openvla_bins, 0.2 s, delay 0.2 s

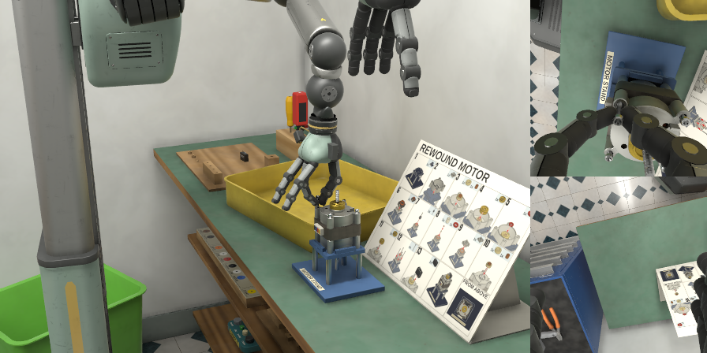R 162 -137 937, 3 95 33, -21 -31 93, 126, tips 0 -75 145, 23 74 147, 0 74 147, -23 74 147. L 114 46 1521, -3 95 31, 89 -11 43, 0, tips 0 10 145, 23 -90 139, 0 -8 146, -23 -90 139. Base. Camera 1528, -3 -95 -32

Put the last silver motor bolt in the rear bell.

128 128 128 128 128 128 255 128 128 128 128 128 128 128 128 128 128 128 128 128 128 128 128 129 129 0 128 128 128 128 128 128 128 128 128 128 128 128 128 128 128
